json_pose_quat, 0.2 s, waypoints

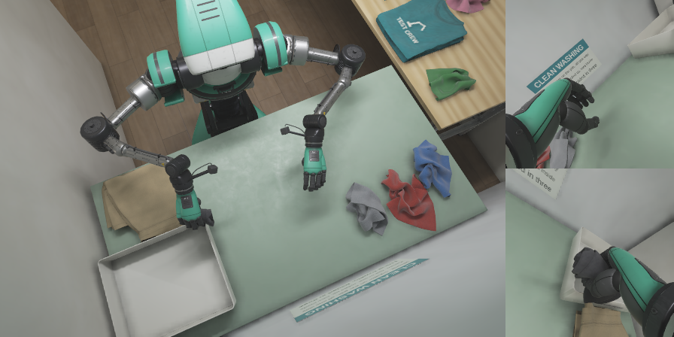R 611 -223 166, 20 -2 -98, 97 -12 20, 6, tips 20 41 122, 19 64 126, 4 60 125, -13 56 122, -28 57 110. L 600 177 143, 46 -16 -88, -83 27 -48, 30, tips 15 -24 124, 21 -69 125, 4 -69 125, -12 -69 122, -28 -72 109. Base. Camera 801 -66 1206, -28 7 -96, 30 95 -2
{"right": {"position": [0.611, -0.223, 0.166], "rotation": [0.073, 0.746, 0.659, 0.067], "gripper": 0.006, "thumb": [0.020, 0.041, 0.122], "index": [0.019, 0.064, 0.126], "middle": [0.004, 0.060, 0.125], "ring": [-0.013, 0.056, 0.122], "little": [-0.028, 0.057, 0.110]}, "left": {"position": [0.600, 0.177, 0.143], "rotation": [0.142, -0.568, 0.784, -0.205], "gripper": 0.030, "thumb": [0.015, -0.024, 0.124], "index": [0.021, -0.069, 0.125], "middle": [0.004, -0.069, 0.125], "ring": [-0.012, -0.069, 0.122], "little": [-0.028, -0.072, 0.109]}, "base": [0.000, 0.000, 0.000]}

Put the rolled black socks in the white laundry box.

{"right": {"gripper": 0.000, "thumb": [0.019, 0.068, 0.108], "index": [0.020, 0.042, 0.118], "middle": [0.004, 0.050, 0.121], "ring": [-0.013, 0.055, 0.122]}, "left": {"position": [0.600, 0.176, 0.143]}, "base": [0.003, -0.007, -0.003]}
